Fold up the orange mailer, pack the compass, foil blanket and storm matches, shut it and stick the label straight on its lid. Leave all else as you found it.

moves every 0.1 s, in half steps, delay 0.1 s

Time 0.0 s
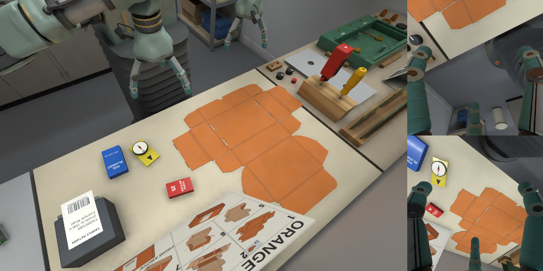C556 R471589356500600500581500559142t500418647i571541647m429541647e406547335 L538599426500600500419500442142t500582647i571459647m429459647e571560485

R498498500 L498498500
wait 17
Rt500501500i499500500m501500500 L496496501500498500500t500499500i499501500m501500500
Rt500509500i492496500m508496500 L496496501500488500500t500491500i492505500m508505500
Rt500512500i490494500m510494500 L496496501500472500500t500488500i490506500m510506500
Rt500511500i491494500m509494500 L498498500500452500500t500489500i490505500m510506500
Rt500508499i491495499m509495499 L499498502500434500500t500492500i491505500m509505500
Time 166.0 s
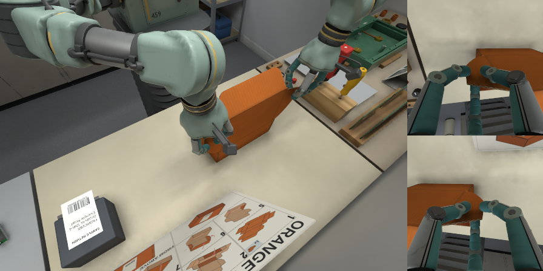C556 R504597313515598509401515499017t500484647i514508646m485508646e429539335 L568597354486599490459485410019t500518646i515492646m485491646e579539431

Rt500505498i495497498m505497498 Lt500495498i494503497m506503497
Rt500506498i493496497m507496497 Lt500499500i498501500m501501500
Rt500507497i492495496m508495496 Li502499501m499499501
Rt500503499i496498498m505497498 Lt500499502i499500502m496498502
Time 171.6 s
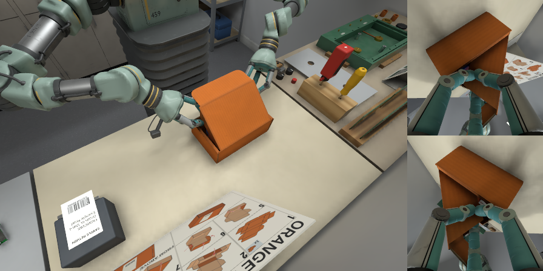C556 R497618344577564498478528593008t500491644i508505644m484507648e381577339 L543617372470564429576472442004t500505646i503495646m483492648e594579475

R464492531t500489503i507504502m499503499
R446484517t500486502i508505501m494505499
R434474497503502503500i504503500m497502499 Lm516507492
R441448485516512523500t500491499i507504500m494504500
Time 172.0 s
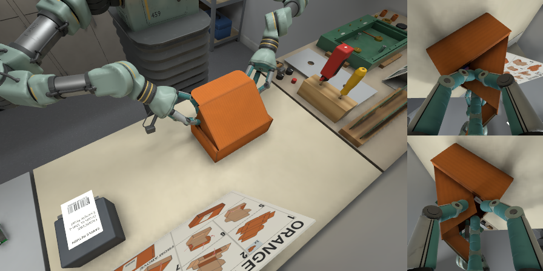C556 R492617347577564499478529593026t500477647i517510647m482510647e377576341 L543617372470564429576472442004t500506646i503495646m483492648e594579475

R461422480533522546500t500499499i504502500m496502500e525416476
R487406487543532562500t500498499i506503500m494503500e584398454 Le499502496
R507402494547538571500i505503500m495503500
R532406505544542576500t500496500i506503500m494503500
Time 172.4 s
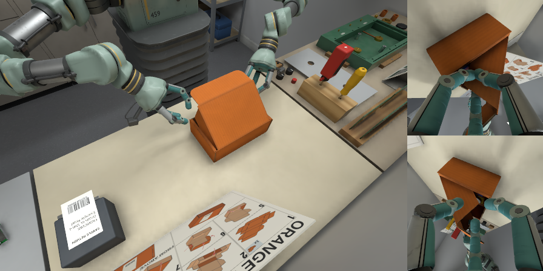C556 R484607344564577501484512598040t500470647i523513647m476514646e377565339 L542617372470564429576471442004t500506646i503495646m483492648e594579475

R555414514541544579500
R577428521534544576500t500495500i506503500m495503500
R593448528527544572500i504502500
R604474533521540565500t500494500i506503500m495503500
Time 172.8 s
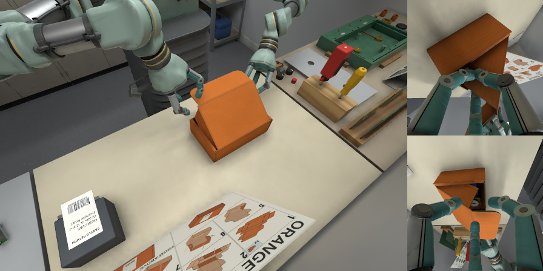C556 R490595345528595511509486599052t500466647i529517647m471517646e404548332 L542617372470564429576472442004t500506646i503495646m483492648e594579475

R611498536516536558500t500496500i503502500
R610520540512530551500t500494500i505503500m495503500
R600534540508526543500 Li491508493
R569540539505520532500t500494500i506504500m494503500 Lt500496498i495505496m513505494
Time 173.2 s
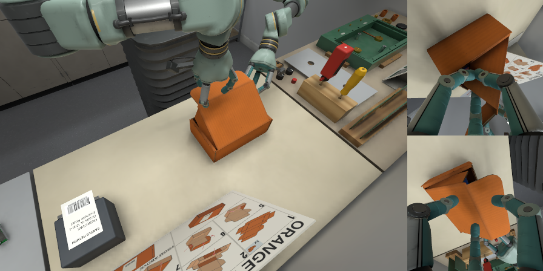C556 R509594351494598520537483591065t500459646i535520647m465520646e445539339 L542617372470564429576472442004t500506646i503495646m483492648e594579475

R537540535502512518500t500497500i504502500m496502500 L501500504t500502500i502502499m509503497
R511528522t500494500i506504500m494503500 L496500509t500512500i512496500m501499498
R498514511500502502500t500496500i503502500m497502500 L488498519t500507500i508498501m506501498
R497504505t500493500i506504500m494504500 L481496533t500514500i514492501m498497498
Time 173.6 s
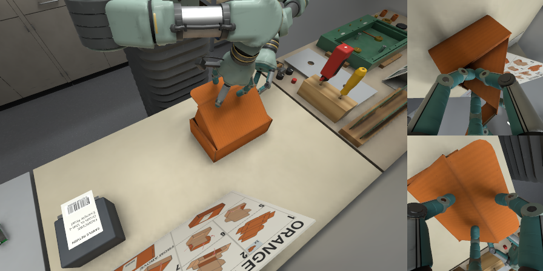C556 R516600356485596523545486588077t500454646i540523647m460523646e454541342 L543618373470564429576472442010t500511646i509495645m484492647e594579476

Rt500496500i503502500m496502500 L484492547t500507501i507495501m500498499
Rt500493500i506504500m492505500 L505484556t500512500i509495500m493495499e506476554
Rt500497500i503502500m494503500 L530474557503502497500t500504500i503498500m495496499
Rt500496500i504502500m493504500 L554460528518506490500t500506500i506497500m492495500
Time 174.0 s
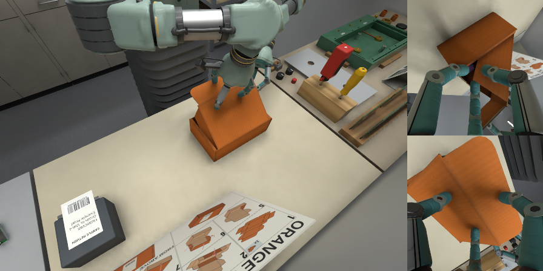C556 R516600357485596523545486588087t500448647i544526647m455526646e454541342 L541617379469564429576472442026t500522647i518489646m483490646e595578481

Rm495503500 L567446495537510481500m495498500
Rm497503500 L566444456548514476500t500506500i506496500m494497501
L558448431550516476500t500504500
Rm500501500 L547460411544514479500t500506500i506497500m495497500
